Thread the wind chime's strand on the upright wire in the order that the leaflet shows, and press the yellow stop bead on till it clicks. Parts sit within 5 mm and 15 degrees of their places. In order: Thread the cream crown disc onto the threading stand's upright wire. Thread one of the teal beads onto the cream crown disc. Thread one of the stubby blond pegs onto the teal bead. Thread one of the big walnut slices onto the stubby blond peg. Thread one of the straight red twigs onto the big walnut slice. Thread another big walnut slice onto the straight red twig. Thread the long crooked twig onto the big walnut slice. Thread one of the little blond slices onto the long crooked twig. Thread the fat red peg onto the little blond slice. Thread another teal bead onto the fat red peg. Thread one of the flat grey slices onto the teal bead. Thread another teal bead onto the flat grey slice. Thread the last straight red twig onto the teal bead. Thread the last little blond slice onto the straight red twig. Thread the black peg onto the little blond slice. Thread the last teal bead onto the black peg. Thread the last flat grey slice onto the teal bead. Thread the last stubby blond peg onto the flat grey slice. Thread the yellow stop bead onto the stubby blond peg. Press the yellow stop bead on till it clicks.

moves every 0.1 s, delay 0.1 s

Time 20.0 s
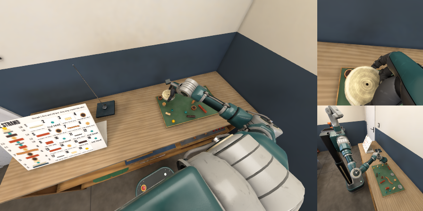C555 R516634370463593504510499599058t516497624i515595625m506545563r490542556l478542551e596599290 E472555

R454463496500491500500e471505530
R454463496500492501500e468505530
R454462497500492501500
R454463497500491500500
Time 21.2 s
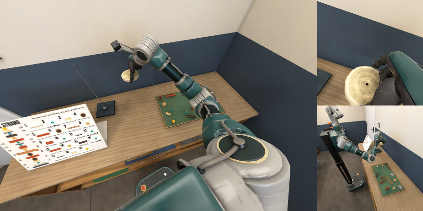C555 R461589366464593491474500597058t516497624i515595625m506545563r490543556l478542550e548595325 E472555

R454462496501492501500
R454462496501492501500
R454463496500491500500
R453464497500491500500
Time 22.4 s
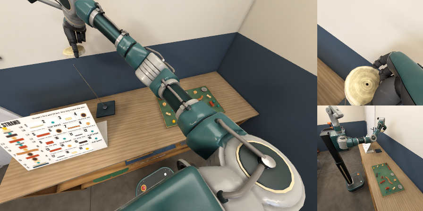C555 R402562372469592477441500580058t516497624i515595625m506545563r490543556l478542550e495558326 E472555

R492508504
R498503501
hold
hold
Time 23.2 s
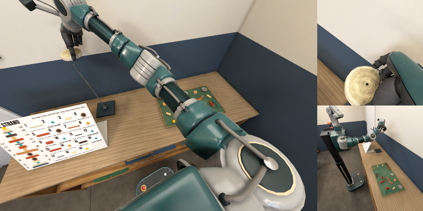C555 R398566372469592478440499580058t516497624i515595625m506545563r490543556l478542550e494557325 E472555

R507505475
R505506480
R503505488
hold
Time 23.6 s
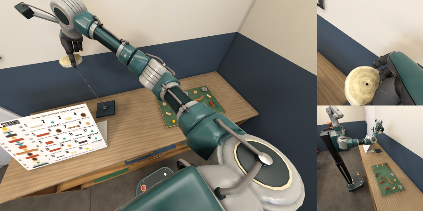C555 R401567363468592478440498580058t516497624i515595625m506545563r490543556l478542550e499565327 E472555

hold
hold
Rt501523502
hold
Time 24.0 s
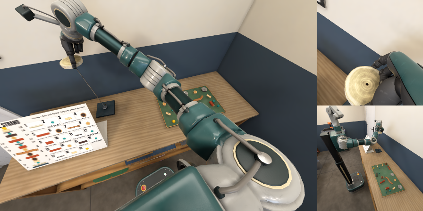C555 R401568362469592478440499580058t516497624i515595625m506545563r490543556l478542550e499566327 E472555

R499499497
hold
hold
hold
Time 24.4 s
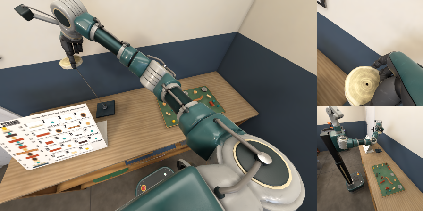C555 R401568361469592478440499580059t516497625i515595625m506545563r490543556l478542550e499566327 E472555

hold
R500502498
R500504498
R500506498
R500505498
R500506498
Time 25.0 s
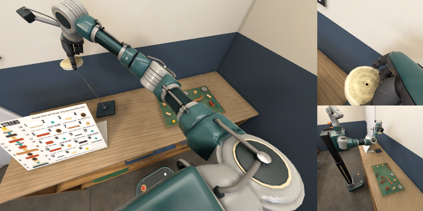C555 R401569361469592478440499580059t516497625i515595625m506545563r490543556l478542550e499567327 E472555

R499506498
R500506498
R500505498
R500503498
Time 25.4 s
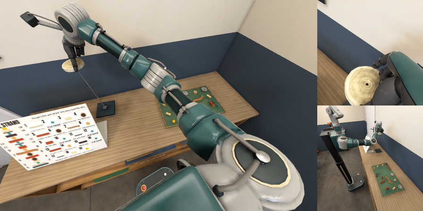C555 R401572361469592478440499580058t516497625i515596625m506545563r490543556l478542550e500569327 E472555

hold
hold
R500512498
R499526499500499500500
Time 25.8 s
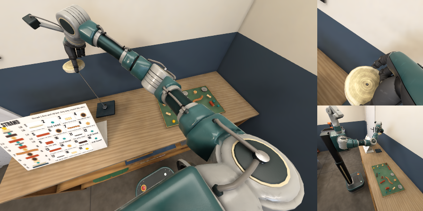C555 R401573361469592478440499580058t516497625i515596625m506545563r490543556l478542550e500569327 E472555

R499542499500497500500
R499549499500496500500e508524496
R500555498500496500500
R500556498500496500500
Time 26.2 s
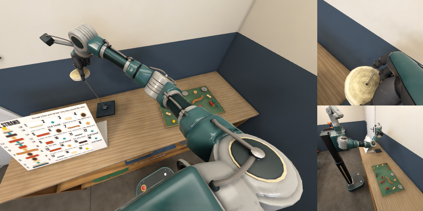C555 R401588362470592477437499578058t516497625i515595625m506545563r490543556l478542550e502578326 E472555

R500558498500496500500
R500558498500496500500
R499558498501496500500
R499557499501496500500
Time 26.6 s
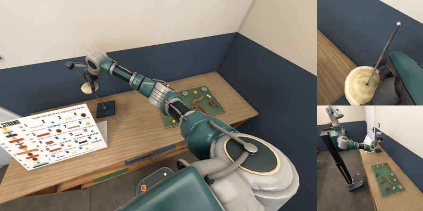C555 R401612362471592475433499574058t516497625i515595625m506545563r490543556l478542550e505589322 E472555

R500557499500496500500
R500557499500496500500
R500556499500496500500
R499552498501496500500
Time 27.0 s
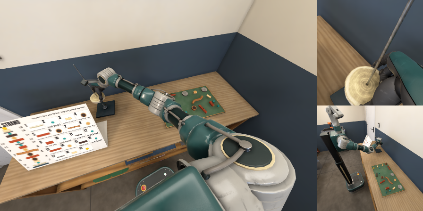C555 R401635362473592473429499570058t516497625i515595625m506545563r490543556l478542550e504597317 E472555

R500543499
R500533499501498501500
R500521498e490496497
R500513498500499500500t501517501i500483501e492494500
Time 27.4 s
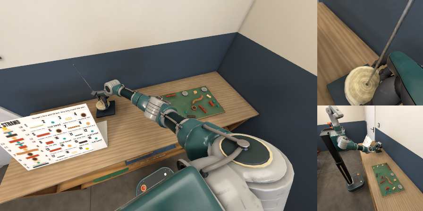C555 R400654362474592473426499567058t516497625i515595625m506545563r490543556l478542550e499599312 E472555

R500505499t500506501i500494501e494494501
R500502499t500499500i500501500e496495500
Rt500499500
R501500498t500499500i500502500
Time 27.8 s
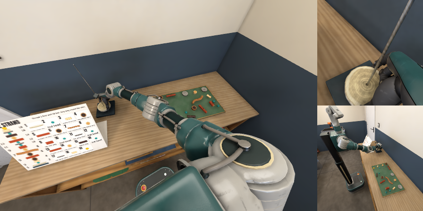C555 R400658362474592472425499566061t516495624i515597625m506545563r490543556l478542550e497598313 E472555

Rt500499500i500502500
Rt500497500i500503500
Rt500498500m500500501
Ri501502500m500499505r500499502l500499501
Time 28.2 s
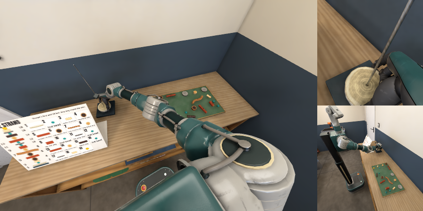C555 R400658362474592472425499566065t515493624i515600625m506545563r490543556l478542550e497597313 E472555

R501499498t500501500m500498507r500498506l501498505
Rm500499508r500496506l501497505
Rm500500506r500498506l501499506
Rr500501503
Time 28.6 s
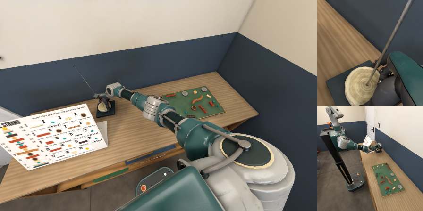C555 R400658362474592472425499566065t516493624i516602625m506543570r490541561l479540555e498598313 E472555

Rm500500502r500501503l500500503
Rr500500502
R507494503
R517486512l500500501
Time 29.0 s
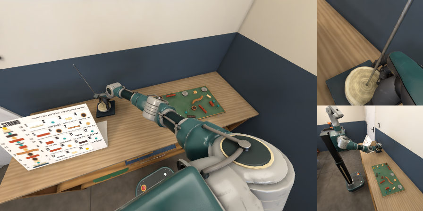C555 R400658362474592472425499566065t516492624i516602625m506543574r490541565l479539559e498598313 E472555

R530483515500503500500r500500501
R541487507500507500500
R550494498500510500500t499506500i499493500
R555497493500512500500t499511500i499487500
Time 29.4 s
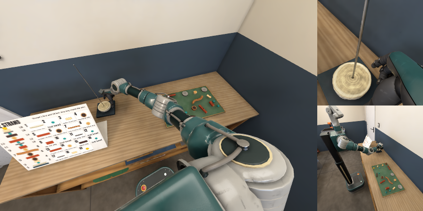C555 R411653367473593474428499570065t516492624i516602625m506543574r490540566l478539560e511601317 E472555

R556498492500512500500t500512500i500487500
R556498492499512500500t500511500i500488500
R556498492499512500500t500512500i500487500
R557498492499513500500t500513500i500487500e555505489
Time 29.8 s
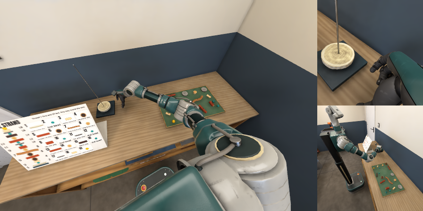C555 R433652365469593479441498581044t515505624i515586625m506543574r490541566l478539560e537609316 E472555

R557498492500513499500t500511500i500488500e554501488
R557497493500512500500t500509500i500488500
R556498493499512500500t500509500i500495500
R556498493499512500500t500509500i500495500
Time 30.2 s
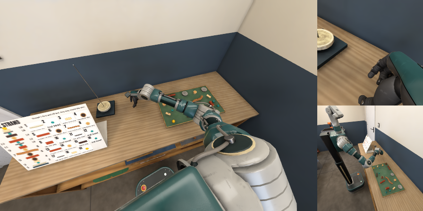C555 R457651363465593485457498590023t515519625i515571625m506543574r490541566l478539560e559610310 E472555

R556498493500513499500t500502499i500495499
R556498493500513499500t500500499i500499500
R556498493499512500500t500501500i500499500
R556498493499512500500t501510498i501493498m500500499r500500498l501500499
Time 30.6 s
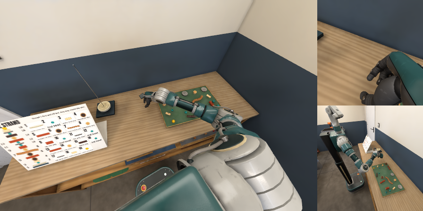C555 R480650361463593491474499596014t515525624i515566625m506543574r490541566l478539560e578607302 E472555

R557498493500512499500t500502500i500499500m500500501r500499500l501500500
R556498492500513499500t500503499i500496499m500501500r500500499e541466481
R556498492500513500500t499497501i499503501m500500501r500500501e539461482
R556498493500513500500t500502500i500498500
